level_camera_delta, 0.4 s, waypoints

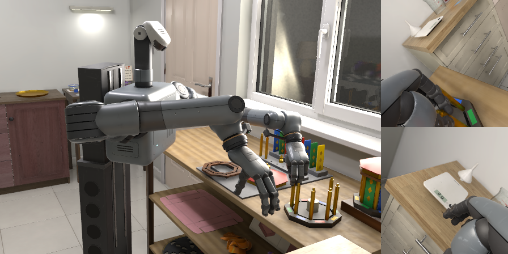R 173 439 909, 1 100 0, 66 0 -75, 96, tips 17 -13 122, 29 106 123, 6 107 125, -18 107 121. L 376 548 1284, 3 100 -5, -12 5 99, 2, tips 17 -38 123, 24 -57 125, 6 -56 125, -14 -43 57. Base. Camera 665, 1 27 96, 100 -2 0

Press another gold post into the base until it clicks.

R501500500 L500496500500500501498t504473487i499515494m500515492r500500500 B500500500
